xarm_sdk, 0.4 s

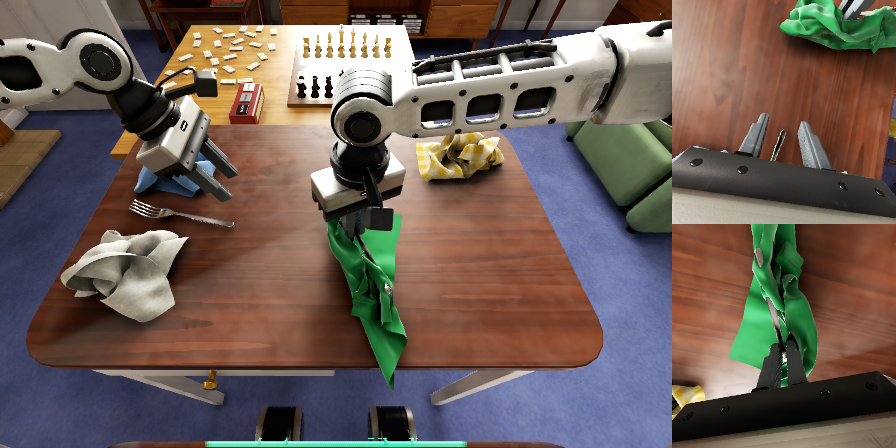R 383 -28 872, 0 0 -100, -43 90 0, 9. L 452 177 900, 0 -43 -90, -100 0 0, 41. Base. Head 0 54. Camera 113 0 1260, 58 0 -81, 0 -100 0
right.set_servo_cartesian([383.5, -27.8, 871.8, -179.9, 0.0, -154.8])
right.set_gripper_position(66)
left.set_servo_cartesian([452.1, 176.6, 900.5, 179.9, -25.3, -90.1])
left.set_gripper_position(315)
base.move(0.0, 0.0, 0.0)
head.move(0.0, 54.4)

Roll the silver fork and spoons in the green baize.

right.set_servo_cartesian([383.5, -27.8, 872.0, -180.0, 0.0, -154.8])
right.set_gripper_position(0)
left.set_servo_cartesian([463.3, 152.5, 898.7, 179.7, -25.9, -100.4])
left.set_gripper_position(493)
base.move(-0.1, 0.0, 0.0)
head.move(0.1, 54.5)
